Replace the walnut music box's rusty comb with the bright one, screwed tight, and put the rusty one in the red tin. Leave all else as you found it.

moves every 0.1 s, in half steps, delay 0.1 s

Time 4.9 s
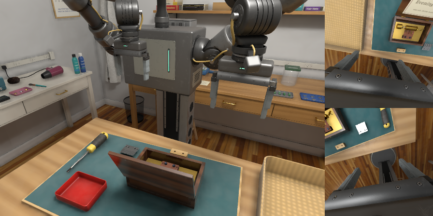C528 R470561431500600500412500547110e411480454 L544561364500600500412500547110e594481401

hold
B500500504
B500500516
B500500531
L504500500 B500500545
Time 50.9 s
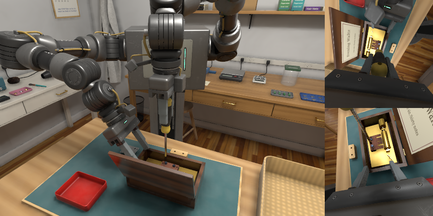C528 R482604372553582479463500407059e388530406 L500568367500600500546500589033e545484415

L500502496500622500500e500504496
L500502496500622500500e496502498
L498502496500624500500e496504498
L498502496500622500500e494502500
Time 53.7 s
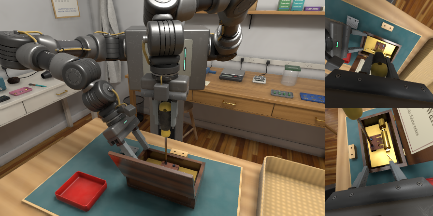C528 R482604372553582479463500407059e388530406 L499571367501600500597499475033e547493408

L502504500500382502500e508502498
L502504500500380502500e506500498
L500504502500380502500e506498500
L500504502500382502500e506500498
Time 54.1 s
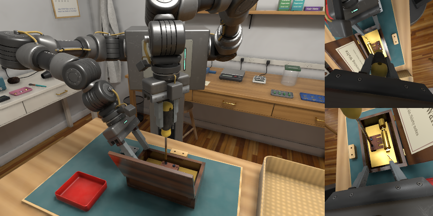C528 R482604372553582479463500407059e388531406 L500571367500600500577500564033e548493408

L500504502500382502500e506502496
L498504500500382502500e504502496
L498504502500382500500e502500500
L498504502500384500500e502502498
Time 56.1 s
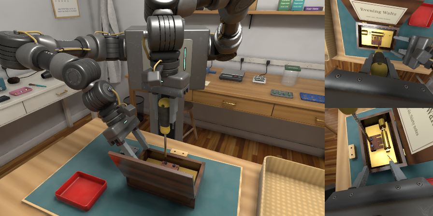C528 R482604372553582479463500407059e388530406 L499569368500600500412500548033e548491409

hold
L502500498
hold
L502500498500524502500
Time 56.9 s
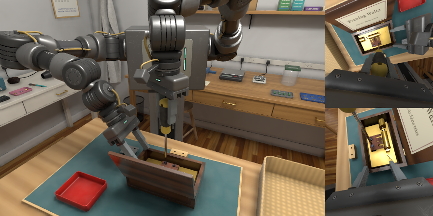C528 R482604372553582479463500407059e388530406 L500569368500600500447500585033e548489411

L510500492500610500500
L512502492500610500500
L512502492498610500500e504490508
L512500492498610500500e508498500
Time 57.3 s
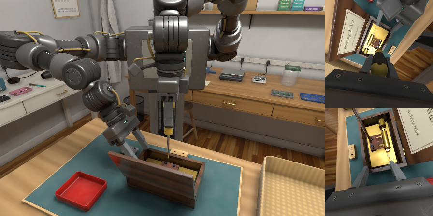C528 R482604372553582479463500407059e388530406 L502569367500600500524500597033e548485414

L512502492500610500500e506502498
L510504492500612500500e504504496
L508502492500610500500e504504496
L506502494500610500500e504504494
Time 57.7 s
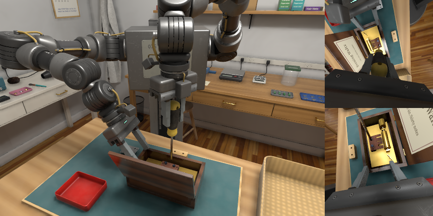C528 R482604372553582479463500407059e388531406 L504570365499600500581501558033e549485414

L506502494500610500500e502502496
L504502496498610500500e500500498
L502504498498610500500e500502498
L500504498500610500500e498502498
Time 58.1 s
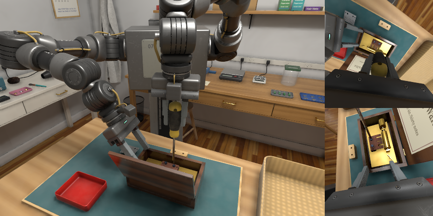C528 R482604372553582479463500407059e388530406 L505570364499600500596501472033e550486413

L498504498500610500500e496502498
L498502498500588500500
L498502500500544500500
L500500500500512500500
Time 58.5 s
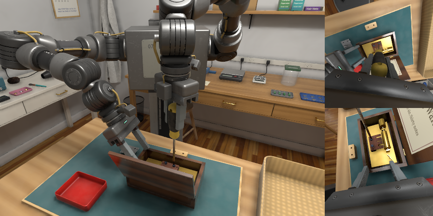C528 R482604372553582479463500407059e388530406 L505571364499600500557500418033e549486413

hold
hold
L502506498
L502512498500492500500
L502512498500452500500
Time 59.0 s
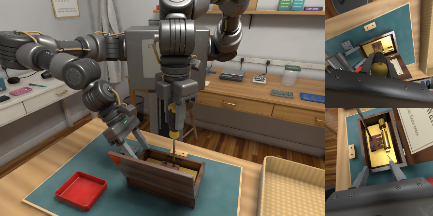C528 R482604372553582479463500407059e388530406 L505571364499600500556500417033e549486413

L502508498500410498500
L502508498500386500500
L504508498500382500500
L504506498500380500500
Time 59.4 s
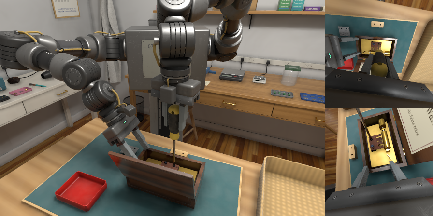C528 R482604372553582479463500407059e388531406 L505572364500600500590500457033e551489410

L504506500500380500500
L504506500500380500500e512518486
L504506500500380502500e510510492
L502506500500382502500e506504496
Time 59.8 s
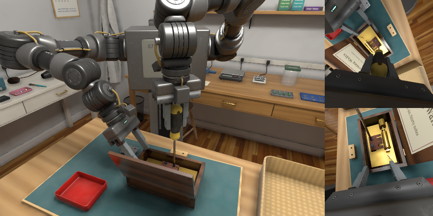C528 R482604372553582479463500407059e388530406 L506572364500600500591500541033e553493407

L500506502500380500500e504500500
L500506502500382500500e502498500
L500506502500380500500e504502498
L500506500500380502500e504506496
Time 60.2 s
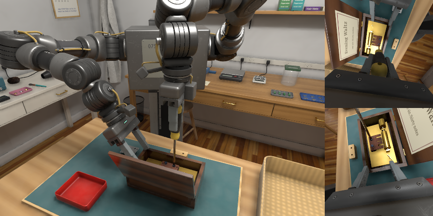C528 R482604372553582479463500407059e388530406 L506572365500600500529500596033e553493407

L498506500500382502500e502502498
L498506500500380500500e500498502
L496506500500388500500
L498506498500428500500e502508496
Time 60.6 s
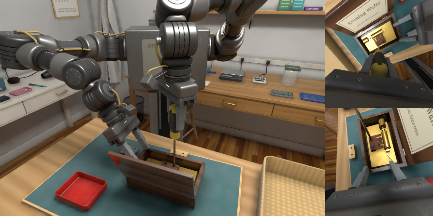C528 R482604372553582479463500407059e388530406 L506572366500600500446500584033e554493407

hold
hold
L500506498
hold
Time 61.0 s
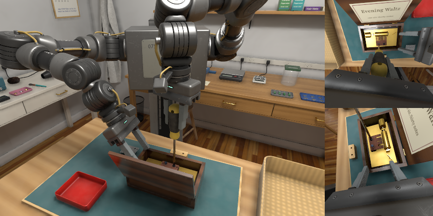C528 R482604372553582479463500407059e388531406 L506572366500600500422500563033e553494406

L500498498500520500500
L502484498500558500500
L504478498500592500500
L504484496500612500500e493468524
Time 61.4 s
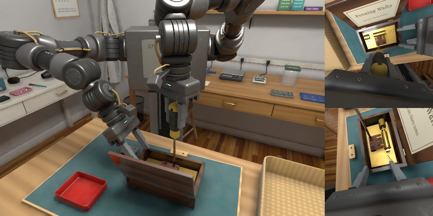C528 R482604372553582479463500407059e388530406 L506571366500600500435500576033e553492408

L502496496500620500500e491470524
L502500494500620500500
L500502494500622500500
L500500494500624500500e492488510
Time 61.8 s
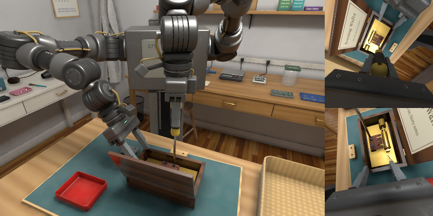C528 R482604372553582479463500407059e388530406 L506569365500600500525500597033e551486412

L500500494500622500500e496496504
L498500494500624500500e498502500
L496502496500624500500e496504498
L496502498500624500500e496504498
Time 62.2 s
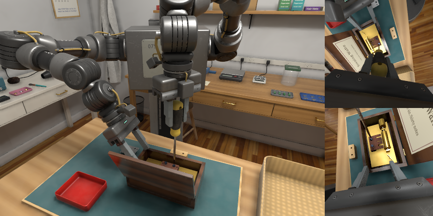C528 R482604372553582479463500407059e388530406 L506569364500600500591500541033e550485414

L496502498500622500500e496502498
L496502498500622500500e496502498
L496502498500624500500e496500500
L496502500500624500500e496498502
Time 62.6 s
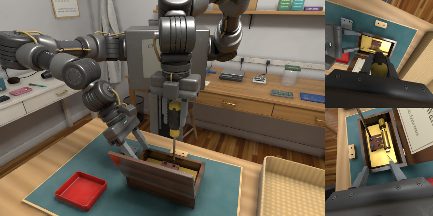C528 R482604372553582479463500407059e388530406 L505570364500600500589500455033e549486413

L498502502500624500500e498500498
L500502502500624500500e500500498
L500502502502624500500e500502500
L500502502500624500500e498498500
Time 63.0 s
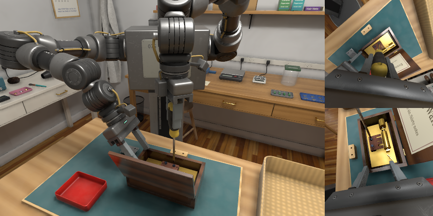C528 R482604372553582479463500407059e388530406 L505570365500600500520500402033e549486413

L500502502500622500500e498496502
L500502502500624500500e500498502
L500506502500596500500
L500514500500550500500e502506494
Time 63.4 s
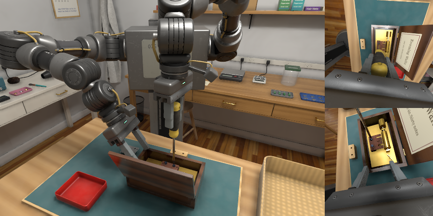C528 R482604372553582479463500407059e388530406 L504570365500600500437500422033e549485414

L502516498500488498500
L500510496500428500500
L500506496500392500500
L500504494500378500500
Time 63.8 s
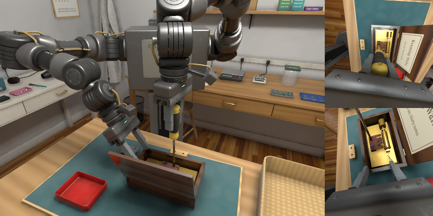C528 R482604372553582479463500407059e388530406 L504572365500600500455500411033e549487412

L502504494500378502500
L502504494500378502500
L504504496500376502500e511522482
L504504496500378502500e510512490
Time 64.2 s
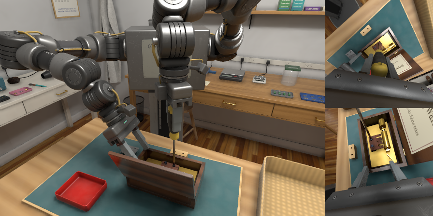C528 R482604372553582479463500407059e388530406 L505572364501600500540500408033e551492408

L504504496498378500500e508506496
L502504498500376500500e504504496
L504504498500376500500e506502498
L504504498500378500500e506500500
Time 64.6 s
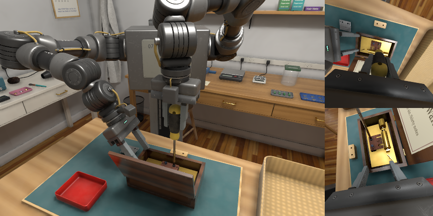C528 R482604372553582479463500407059e388530406 L506572364500600500596500472033e552494407

L504504500500378500500e506500500
L502504500498376500500e506500500
L502504500498376500500e506502498
L502504500500376500500e506500500
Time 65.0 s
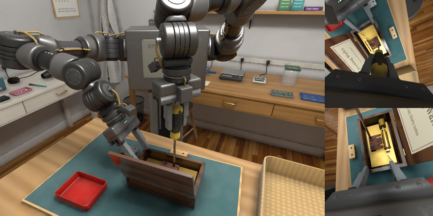C528 R482604372553582479463500407059e388530406 L506572365500600500589500546033e553494407

L502504500500376500500e506498502
L502504502500378500500e506498500
L500504502500378500500e504500500
L500504502500376500500e502500500
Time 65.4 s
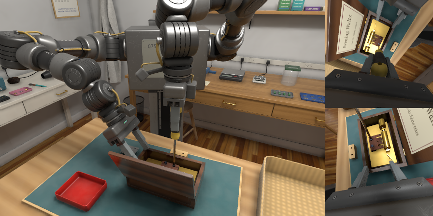C528 R482604372553582479463500407059e388531406 L506572365500600500521500598033e554493407

L498504502500378500500e500500500
L498504500500376500500e498502498
L498504500500402500500e496498502
L498504498500450500500
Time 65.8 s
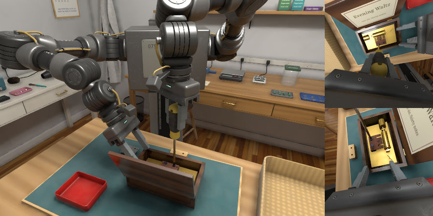C528 R482604372553582479463500407059e388531406 L506572366500600500431500572033e554493407

L500504498500486500500
hold
L500504498500498500500
hold
L500502498500506500500
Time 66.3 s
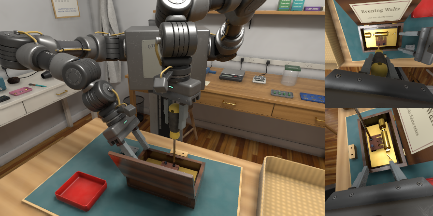C528 R482604372553582479463500407059e388531406 L506572366500600500422500563033e554493407

L502490498500538500500
L502478498500574500500
L502480498500604500500
L502492496500618500500e489470524
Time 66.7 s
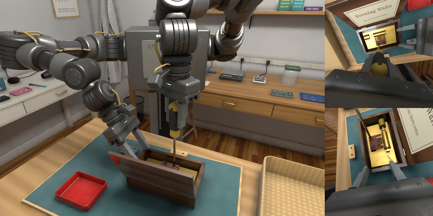C528 R482604372553582479463500407059e388530406 L506571366500600500435500576033e553490409

L502500494500622500500e487472522
L502500494500622500500
L502500494500622500500e492490510
L500500494500624500500e498500502
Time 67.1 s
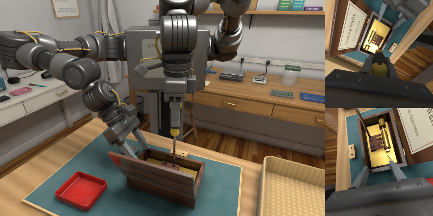C528 R482604372553582479463500407059e388530406 L506569365500600500514500599033e550485413

L498502496500624500500e498504498
L498502496500624500500e498502498
L498500496500624500500e496502498
L496500496500622500500e496502498
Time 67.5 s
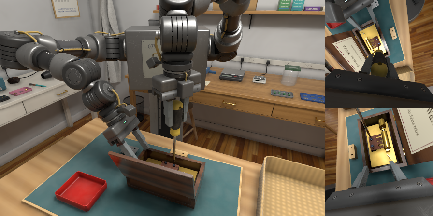C528 R482604372553582479463500407059e388530406 L506569364500600500591500541033e550485414

L496502498500624500500e496504498
L496502498500622500500e496502498
L496502500500622500500e498500500
L496502500500624500500e498500500
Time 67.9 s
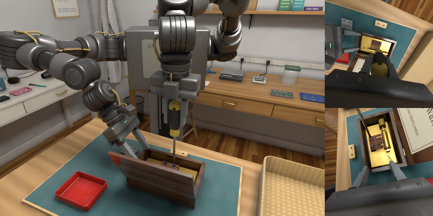C528 R482604372553582479463500407059e388530406 L505569364500600500589500455033e549486413

L498502502500626500500e498500500
L498502502502624500500e498498502
L498502502502624500500e498498502
L500502502500624500500e500498502
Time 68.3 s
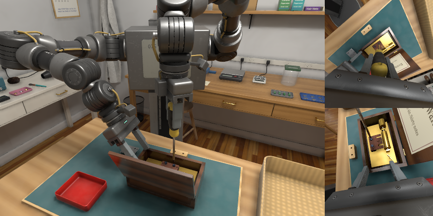C528 R482604372553582479463500407059e388530406 L505570365500600500520500402033e549485414

L502502502500622500500e502498500
L502504502500616500500e504502498
L500512500500574500500
L500516500500520500500
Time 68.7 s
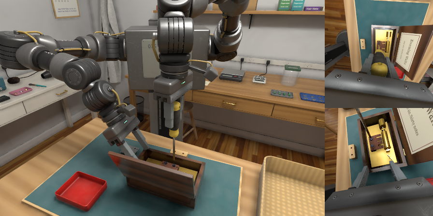C528 R482604372553582479463500407059e388530406 L505570365500600500438500422033e549485414

L500512498500456500500
L498506496500408500500
L500504494500384500500
L502504494500378502500
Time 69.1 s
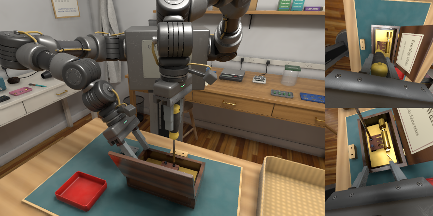C528 R482604372553582479463500407059e388531406 L504572365501600500455500411033e549488412

L502504494500378502500
L502504494500376502500
L504504496500376502500e510516486
L504504496498378502500e510506492
